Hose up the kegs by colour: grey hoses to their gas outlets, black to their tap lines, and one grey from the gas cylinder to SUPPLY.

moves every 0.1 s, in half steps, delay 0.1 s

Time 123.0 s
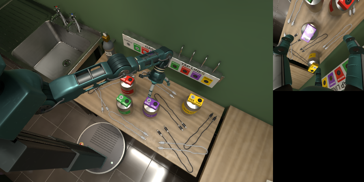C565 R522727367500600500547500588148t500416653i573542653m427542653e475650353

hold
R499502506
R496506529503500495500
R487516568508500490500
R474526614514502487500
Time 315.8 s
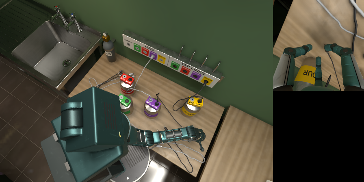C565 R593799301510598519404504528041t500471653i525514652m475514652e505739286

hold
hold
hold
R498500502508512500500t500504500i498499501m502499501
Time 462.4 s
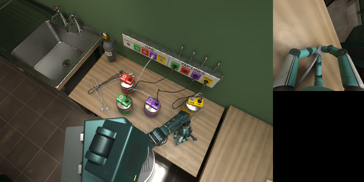C565 R568816290465572440407465513015t500485650i515509651m487507650e522745290

R498470500t500510495i484492491m516491490
R498472498t500511495i483491491m517490490
R500482500t500512494i483491490m517490489
Ri482490489m518489488
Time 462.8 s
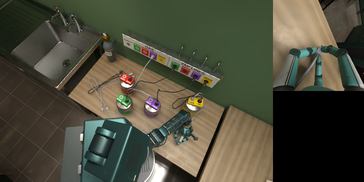C565 R568811290465572440407465513015t500485650i515509651m488507650e520747289

Rt500513493i481490488m519488487
Rt500514492i480489487m520488486
R504496501i479489487m521487486
R521486502503502495500t500515492i478488486m522487485
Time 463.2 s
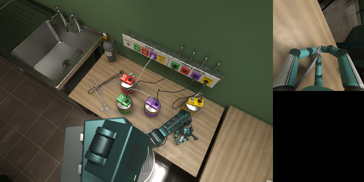C565 R568810290465572440407465513014t500486650i515509650m488507650e520747289

R544474503506506491500t500516491i477488485m523486484
R570456504511510483500i476487484m523486483
R590440500512512479500t500517490i475487483m524485482
R601428496513514475500t500518490i475486483m525485481
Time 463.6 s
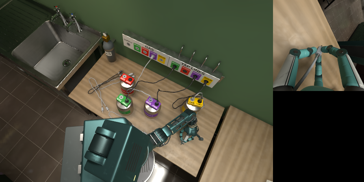C565 R581802291469579447405474517014t500486650i515509650m488507650e527744289

R600424490513514475500t500518489i474486481m526484480
R598418488511512475500t500519489i473485481m526484479
R594414489511512475500t500520488i472485480m527483478
R588408492511510473500i471485479m528483478
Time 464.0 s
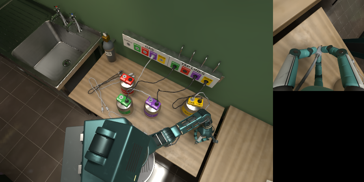C565 R601786289479588457404489524013t500486650i515508650m488507650e537737289

R583404495511508473500t500521487i471484478m528482477
R576398501508506472500t500522487i470484477m529482476
R570394504508506472500t499522486i469483476m530481475
R565392507510504471500t499523486i468483475m530481474
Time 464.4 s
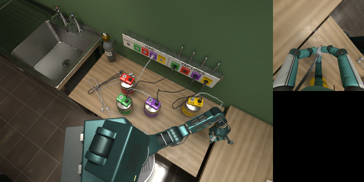C565 R616768289493593463404504528013t500486650i515508650m488507650e544731289

R560388512511502473500t499524485i468483474m531481473
R552384516511502473500i467482473m532480471
R544382517509502474500t499525484i466482472m532480471
R536382517510500471500t499525483i466481471m533479469
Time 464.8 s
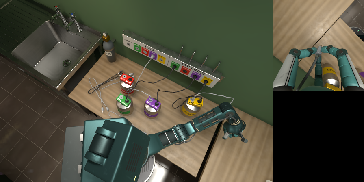C565 R629745292510595471407520531013t500486649i515508650m488507650e551723291

R530378516510500469500t499526483i465481470m534479469
R523376512512500469500t499526482i464481469m534479467
R516374507512502469500t499527482i464480468m535478467
R504374501514502467500t499528481i463480467m535478465
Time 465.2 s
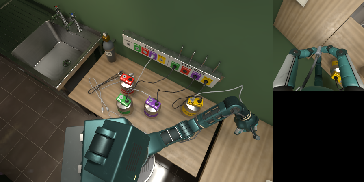C565 R635719295530593478413536534013t500486649i514508650m488507650e555716294

R493374497515502464500i462480465m536478464
R480376492517504462500t499529480i462479465m536477463
R468380484516504460500t499529479i461479463m537477462
R454388477518504459500i461479462m537477461
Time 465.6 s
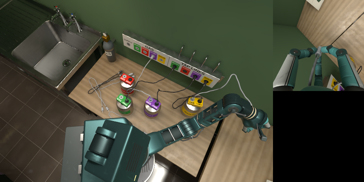C565 R633690294556582488428556542012t500487649i514508650m488507649e558710295

R443398469518504459500t500532477i460477461m539478461
R438410466519506461500t500532476i460477459m539477459
R441424469515506466500
R450442476513504473500t500533474i459476457m540477457
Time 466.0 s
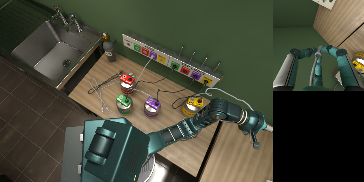C565 R623672289575566495445566551012t500487649i514508650m488507649e558711295

R459458482510502480500
R475476487507502486500t500534473i458476455m541476455
R486486493505502493500i457475454m542476454
hold
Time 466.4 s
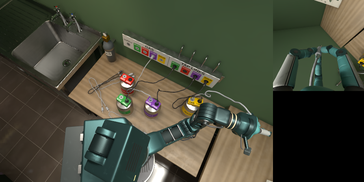C565 R615664285583556498455569556012t500487649i514508650m488507649e558710296

hold
R500500500
hold
hold
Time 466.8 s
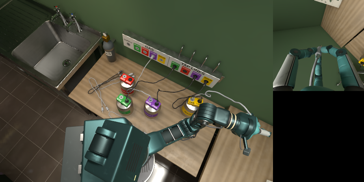C565 R615664285583555498455569556012t500487649i514508650m488507649e558710296

hold
R487490515504502497500
R468480535509504492500
R444470556516506489500
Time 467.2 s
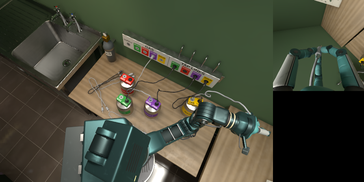C565 R614663287584554498457569558012t500487649i514508650m488507649e558710297

R427466570521508485500
R409466574526510487500
R400472570531508490500
R398484570537506490500
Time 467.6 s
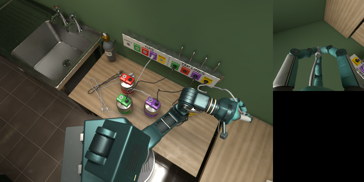C565 R598656301589546501467562571012t500487649i514508650m488507649e548707315

R403498573543502491500
R409510582547496490500
R416518589551492490500
R421522594556488486500
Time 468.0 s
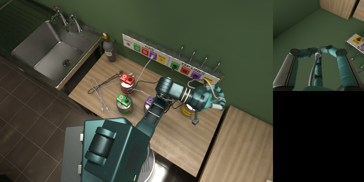C565 R578656317592537515470540587012t500487649i514508650m488507649e528706332

R426524595560486484500
R425526593564484483500
R424528589568482482500
R425528583570478484500
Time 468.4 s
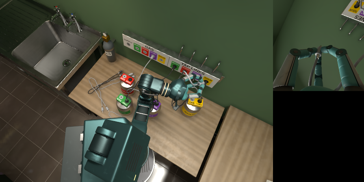C565 R560661339592511538462499592012t500487649i514508650m488507649e500720333

R426526577571476485500
R429524572569470488500
R435524571568466492500
R441528569565462499500
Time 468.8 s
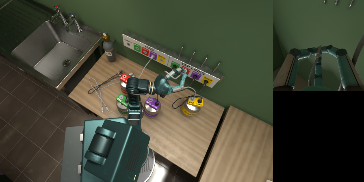C565 R547665353584484552446466577012t500487649i514508650m488507649e490731325

R447532570561458508500
R453540571557454517500
R459546570554454526500
R467556566550454533500
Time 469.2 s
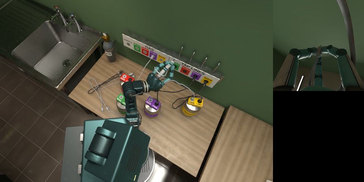C565 R536672368569465564432437538012t500487649i514508650m488507649e486741314

R473562565545454540500
R478566560538456547500
R479570557534458554500
R480576553529464559500
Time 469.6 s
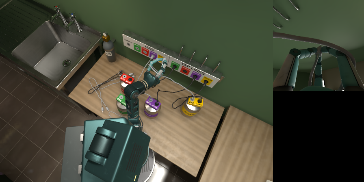C565 R530685382559462572450414496012t500487649i514508650m488507649e487747305

R481582549525468564500
R481590547518474570500
R483596544515478571500t500535472i457475453m542476453
R483602544509486572500
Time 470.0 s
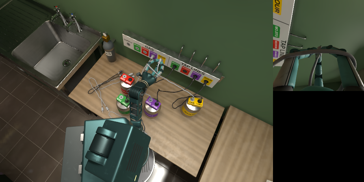C565 R527703392558477578496403474012t500487649i514508650m488507649e490749299

R483606546503492573500
R486608550494498569500
R492608553488504560500
R500602551484510550500
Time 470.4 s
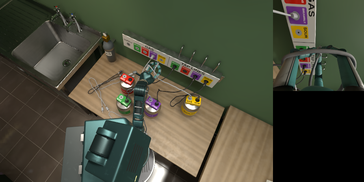C565 R525726401559505581542413475012t500487649i514508650m488507649e492750298

R506590548482512541500
R509572543484510532500
R510556539486508523500
R508536531491506516500
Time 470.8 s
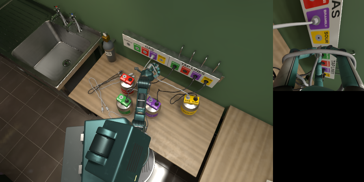C565 R527745410560530574562424481012t500487649i514508650m488507649e494746305

R508518527496504509500
R504506522499502504500
R503500514
R500498508
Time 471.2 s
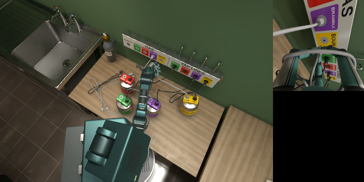C565 R529749414559536572566427482012t500487649i514508650m488507649e496743310

hold
R496496503
hold
hold
hold
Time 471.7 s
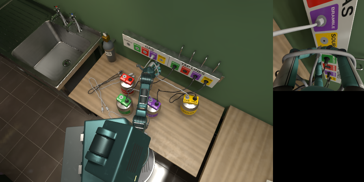C565 R530749415559536572566427482012t500487649i514508650m488507649e496743311

hold
R500498510507500494500
R506500519514498489500
R509502523518498486500
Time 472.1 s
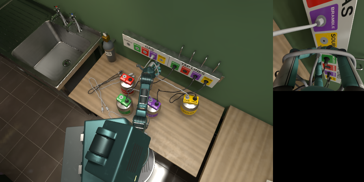C565 R530749416560533573565427480012t500487649i514508650m488507649e496743310

R508500521516498487500
R506498519511498492500
R505496515
R503496514
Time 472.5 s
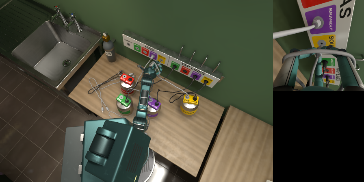C565 R533750419560522577561425475012t500487649i514508650m488507649e497744309

R503496514
R503496514
R503496514
R501496514
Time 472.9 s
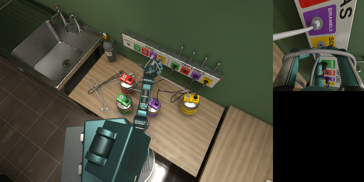C565 R534749421560522577561425475012t500487649i514508650m488507649e497743310

R503498514
hold
hold
R502498508
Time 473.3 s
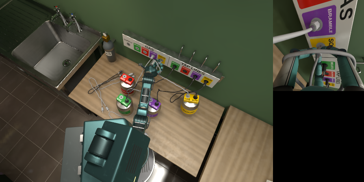C565 R534749422560522577561425475012t500487649i514508650m488507649e498742311

hold
R504498511
R508498517
R513498522
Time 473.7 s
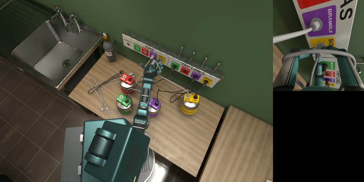C565 R534749422560522577561425475012t500487649i514508650m488507649e498742312

R515500525
R516500527
R519500531
R519500531
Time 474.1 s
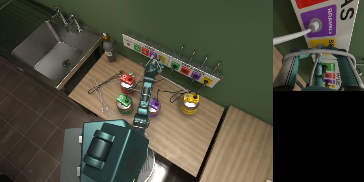C565 R535749424559522577561425475012t500487649i514508650m488507649e499740314

R518500529
R519500531
hold
hold
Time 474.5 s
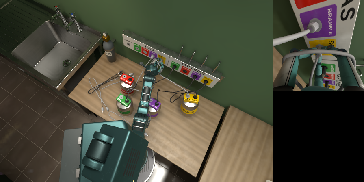C565 R535749424559522577561425475012t500487648i514508650m488507649e499740314

hold
R513500522
R507498513
R502498508
R498498502
R496498499
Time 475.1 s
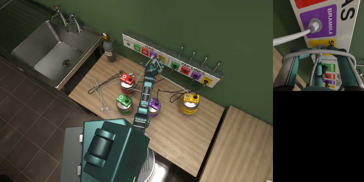C565 R535749424560522577561425475012t500487649i514508650m489507649e499741313

R495498495
hold
hold
hold
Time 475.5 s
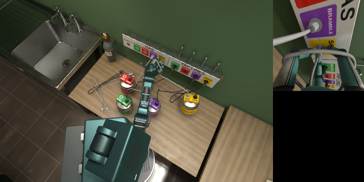C565 R535749424560522577560424475012t500487649i514508650m489507649e498741313

R498498498t500531477i460477459m539477460
R498498502t500515490i475486481m523487482
Rt500494502i499500499m498501500
Rt500486504i509505502m488507503
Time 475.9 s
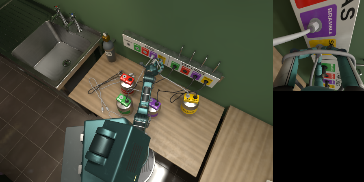C565 R535749424560522577560424475013t500486649i514508650m488507649e498741313

Rt500485504i511506502m487508503
R496500501t500486503i511506502m487507503
R490498492t500489502i510506502m491505502
R481494479t500491501i510506502
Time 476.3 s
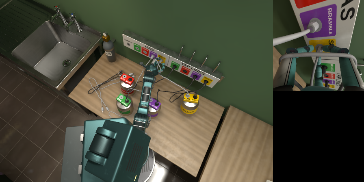C565 R535749424560522577560424475035t500474653i520511652m475514653e498741313

R476490472i510506502
R475484468t500493500
R472472463t500494500i509505501m498501500
R468458454
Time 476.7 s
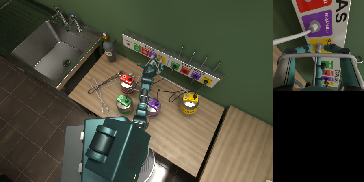C565 R531747421559522577560424475039t500471653i523513653m475514653e497743310

R471442447t500495500m497502500
R476428444i508505500
R480410441t500496501m493504501
R480394433500506498500
